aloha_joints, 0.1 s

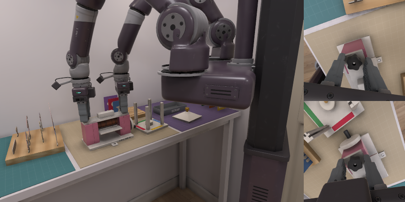R joints -32 35 35 84 1 26 164, 403 27 124, 0 1 -100, -74 67 0, 38. L joints -1 38 31 86 0 25 -142, 471 181 125, 1 0 -100, 60 -80 1, 38. Torso joints 804. Base. Camera -137 676 388, 50 -82 -27, -86 -51 -3
[-0.020, 0.655, 0.536, 1.497, 0.008, 0.444, -2.484, 0.40, -0.562, 0.608, 0.618, 1.457, 0.009, 0.453, 2.865, 0.41, 0.804, 0.000, 0.000, 0.000]

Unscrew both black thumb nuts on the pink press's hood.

[-0.020, 0.656, 0.535, 1.496, 0.004, 0.449, -2.494, 0.00, -0.564, 0.611, 0.616, 1.456, 0.004, 0.460, 2.885, 0.01, 0.804, 0.000, 0.000, 0.000]
